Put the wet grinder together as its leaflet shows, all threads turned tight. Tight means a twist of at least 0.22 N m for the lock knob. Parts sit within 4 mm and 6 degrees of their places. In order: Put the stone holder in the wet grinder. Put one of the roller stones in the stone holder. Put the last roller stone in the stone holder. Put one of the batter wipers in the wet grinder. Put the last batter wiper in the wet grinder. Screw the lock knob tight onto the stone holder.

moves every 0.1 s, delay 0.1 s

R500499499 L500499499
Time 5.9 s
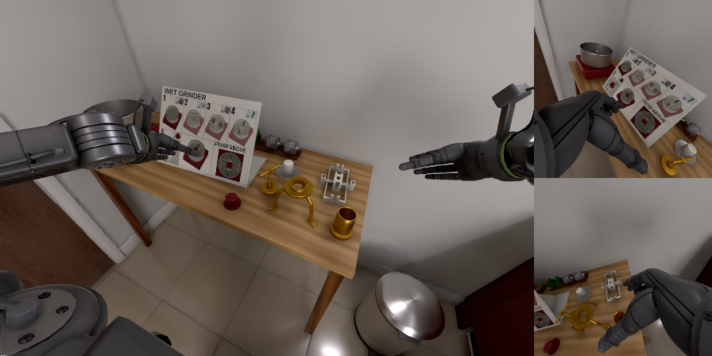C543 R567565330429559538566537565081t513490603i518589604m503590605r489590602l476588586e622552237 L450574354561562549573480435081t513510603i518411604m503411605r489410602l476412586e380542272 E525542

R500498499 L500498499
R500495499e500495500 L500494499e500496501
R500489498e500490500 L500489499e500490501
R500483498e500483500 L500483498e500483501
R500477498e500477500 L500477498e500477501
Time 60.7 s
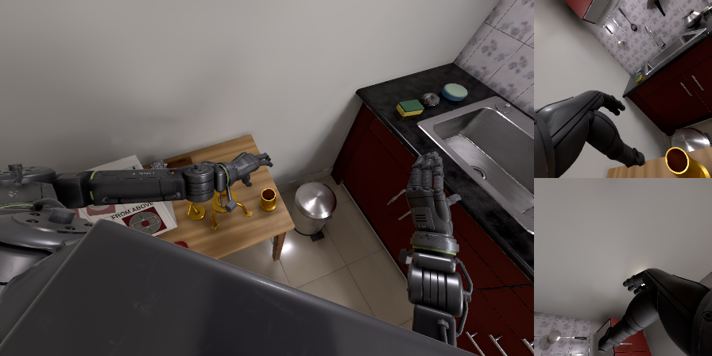C559 R584592303572494570435460564081t513490603i518589604m503590605r489590602l476588586e557619186 L493635333531591529433542439072t512503604i520418605m505418605r492466555l482467550e394585289 E519559

hold
hold
hold
hold
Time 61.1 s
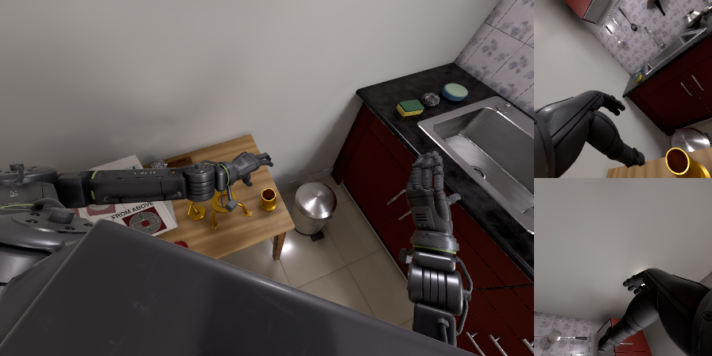C559 R584592304572494570435459564081t513490603i518589604m503590605r489590602l476588586e556619186 L493636333531591528433542439072t512503604i520418605m505418605r492466555l482467550e393585289 E519559

L498499499
L490501502502496500500
L480502505505492501500
L466505509508486502500
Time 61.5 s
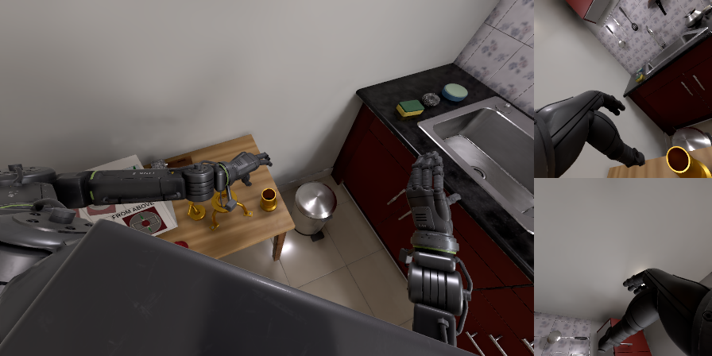C559 R584592304572494570435460564081t513490603i518589604m503590605r489590602l476588586e557619186 L492636334531590530434543438072t512503604i520418605m505418605r492466555l482467550e393585289 E519559

L454507512510481504500
L443509516512477505500
L436509519512473506500e486490483
L431510521512471507500
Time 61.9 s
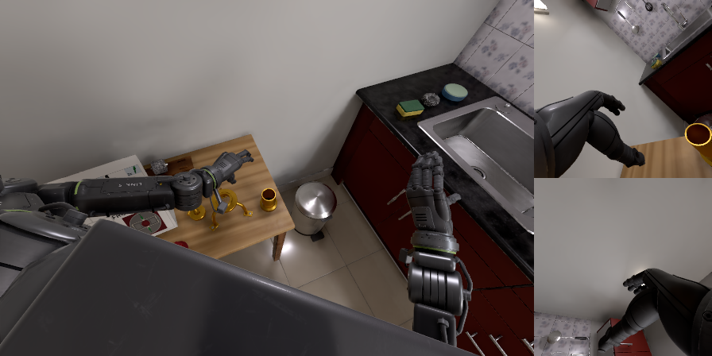C559 R584592304572494570435459564081t513490603i518589604m503590605r489590602l476588586e557619187 L477638339520588544446547430072t512503604i520418605m505418605r492466555l482467550e389584283 E519559

L430510522510470508500
L429510523508470510500
L429510524506469510500
L429510524504469510500
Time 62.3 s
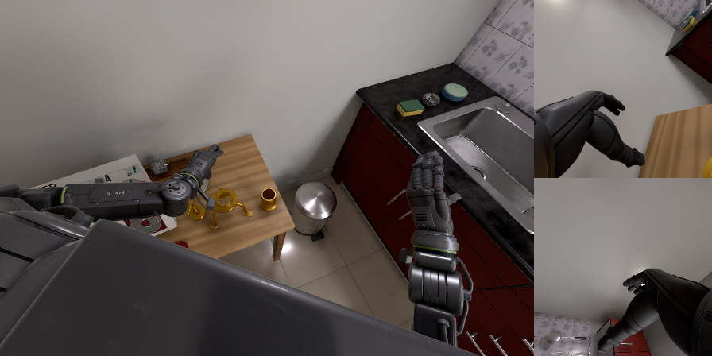C559 R584592304572494570435460564081t513490603i518589604m503590605r489590602l476588586e557619187 L454641346496583555465551421072t512503604i520418605m505418605r492466555l482467550e386580279 E519559

L429510525502469510500
L429510525499469510500
L428510525497469509500e503501506
L428509526494469508500
